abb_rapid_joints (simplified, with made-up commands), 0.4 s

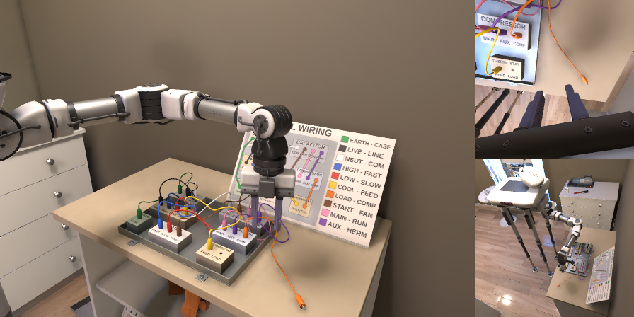R joints 13 91 88 88 -96 -89 -124, 530 -482 153, -10 -4 -99, 40 -92 0, 36. Torso joints 674. Base. Camera -19 -752 560, 78 49 -39, 53 -85 1
MoveAbsJ [12.7,91.0,88.0,87.9,-96.0,-88.8,-124.0], v10, fine, tool0;
g_MoveTo 36.1;
Set_torso [673.8];
Set_base [0.0,0.0,0.0];

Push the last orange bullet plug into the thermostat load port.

MoveAbsJ [11.2,71.8,81.8,78.6,-102.1,-70.6,-123.1], v300, fine, tool0;
Set_torso [677.0];
Set_base [-0.1,0.1,0.0];
